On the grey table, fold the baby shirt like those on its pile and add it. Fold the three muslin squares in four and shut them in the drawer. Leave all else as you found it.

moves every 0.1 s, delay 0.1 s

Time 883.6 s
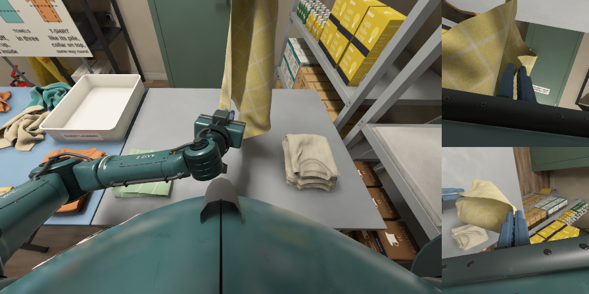C553 R511513354500582557499443582002e577494298 L505587346524531592403500525008e419586292 E500553

hold
hold
hold
hold
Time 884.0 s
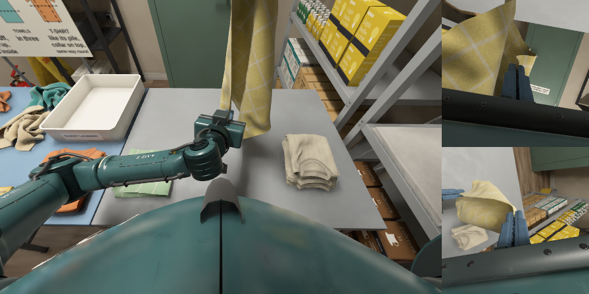C553 R511513354500582557499443582002e577494298 L505587346524531592403500525002e419586292 E500553

hold
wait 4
L499500500
hold
hold
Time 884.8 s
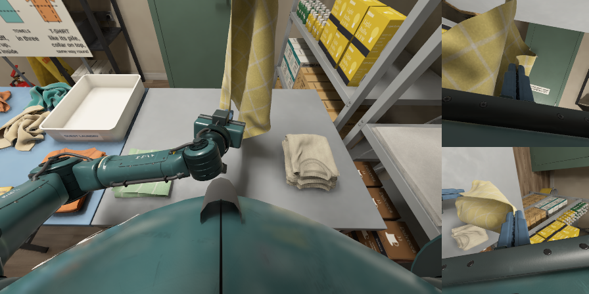C553 R511513354500582557499443582002e577494298 L505587346524531592403500525002e419586292 E500553

hold
R501499501 L495497501499501502500
R502497502500500501500 L490495502498503504500
R503496502 L485493503498504505500
R503496502500499501500 L483492503497505506500
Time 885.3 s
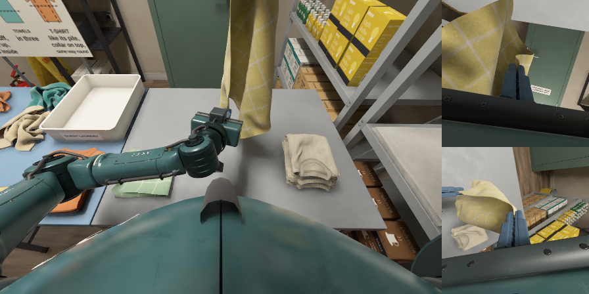C553 R512512355499582557500443582002e578495298 L501586347526534591404496529002e414583292 E500553

R504495502500499501500 L481490503497505508500
R504495503500500502500 L481490503497505508500e478478502
R504496503 L480490504497506508500e477476501
R504498503500499501500 L480490504496506508500e477477499
